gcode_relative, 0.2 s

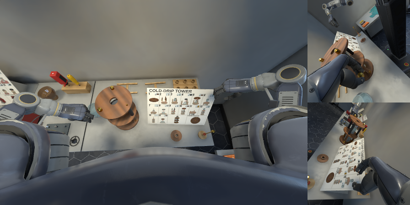R 334 -367 312, 2 5 -100, 34 94 5, 33, tips 15 23 124, 24 70 125, 7 70 125, -10 40 66, -22 39 59. L 267 346 243, 0 -5 -100, 0 100 -5, 11, tips 16 -31 125, 24 -57 126, 6 -57 125, -11 -42 58, -22 -41 53. Base. Head -3 66. Camera 92 -2 828, 41 -2 -91, -5 -100 0

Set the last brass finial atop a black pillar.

T1 G91 G1 X0.0 Y0.0 Z0.0 A0.0 B0.0 C0.0 S33.4
T2 G91 G1 X-21.6 Y-26.6 Z40.1 A0.0 B0.0 C0.0 S0.0
